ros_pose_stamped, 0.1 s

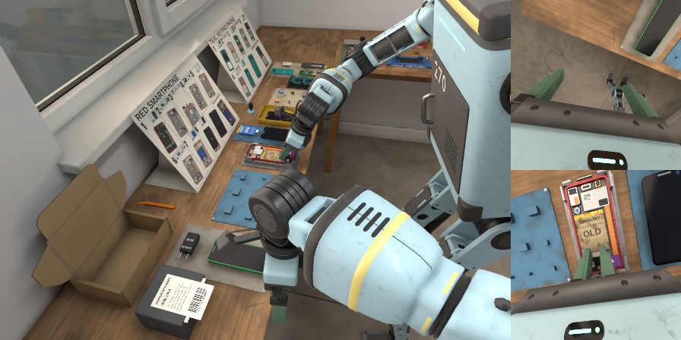R 461 -144 798, 42 -6 -91, -14 -99 1, 15. L 416 402 962, 0 0 -100, 0 -100 0, 110. Base. Camera 393 689 1493, 15 -72 -67, -99 -15 -5
right_pose: {position: {x: 0.4614, y: -0.1443, z: 0.7977}, orientation: {x: 0.974, y: -0.066, z: 0.215, w: 0.018}}
right_gripper: {position: 0.0147}
left_pose: {position: {x: 0.4159, y: 0.4017, z: 0.9621}, orientation: {x: -1.000, y: 0.000, z: 0.000, w: 0.000}}
left_gripper: {position: 0.1100}
base: {forward: 0.0000, left: 0.0000, turn_left: 0.000}

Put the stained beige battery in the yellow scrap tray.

right_pose: {position: {x: 0.4612, y: -0.1452, z: 0.7998}, orientation: {x: 0.975, y: -0.066, z: 0.213, w: 0.020}}
right_gripper: {position: 0.0000}
left_pose: {position: {x: 0.4163, y: 0.4017, z: 0.9622}, orientation: {x: -1.000, y: 0.000, z: 0.000, w: 0.000}}
